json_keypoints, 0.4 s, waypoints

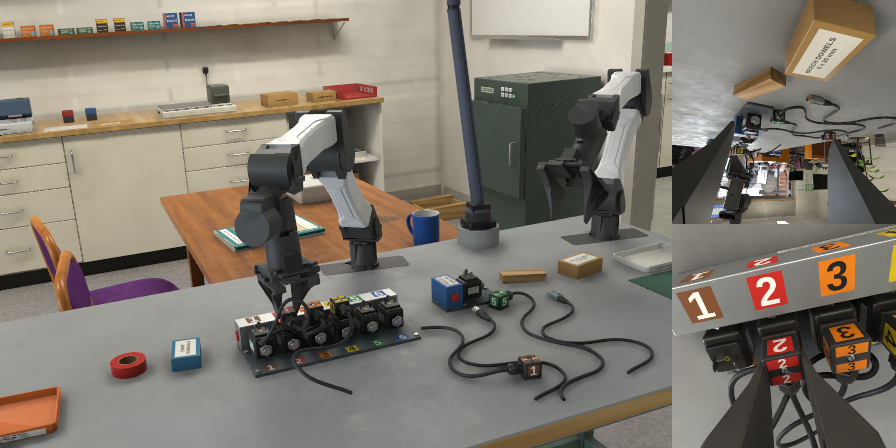R 435 -519 80, 12 7 -99, -19 98 5, 27. L 218 119 114, 41 -59 -70, 87 48 10, 75. Camera 1514 -615 551, -94 17 -29, 19 98 -6
{"right": {"points": [420.6, -528.1, 198.3, 439.7, -542.6, 78.4, 430.8, -496.2, 80.7]}, "left": {"points": [169.5, 189.2, 197.9, 259.7, 141.7, 118.7, 176.9, 96.0, 109.0]}}

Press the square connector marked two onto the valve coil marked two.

{"right": {"points": [420.8, -528.3, 198.6, 441.3, -551.1, 78.2, 429.4, -488.0, 81.4]}, "left": {"points": [169.7, 189.3, 197.9, 259.9, 141.9, 118.7, 177.2, 96.1, 109.0]}}
